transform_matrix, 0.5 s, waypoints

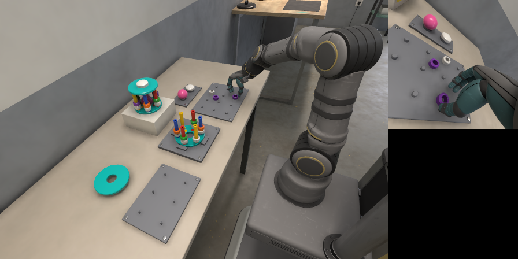R 369 -284 41, 0 0 -100, 89 -46 0, 34, tips 13 16 105, 18 62 106, 4 63 105. Base. Camera 163 454 545, 36 -63 -68, -90 -44 -7
matrix: 0.463 0.886 0.003 0.369 0.886 -0.463 0.000 -0.284 0.002 0.003 -1.000 0.041; gripper: 0.034; thumb: 0.013 0.016 0.105; index: 0.018 0.062 0.106; middle: 0.004 0.063 0.105
base: 0.000 0.000 0.000

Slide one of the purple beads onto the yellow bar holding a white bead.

matrix: 0.463 0.886 0.003 0.368 0.886 -0.463 0.000 -0.284 0.001 0.003 -1.000 0.022; gripper: 0.018; thumb: 0.013 0.025 0.105; index: 0.018 0.053 0.106; middle: 0.004 0.055 0.105
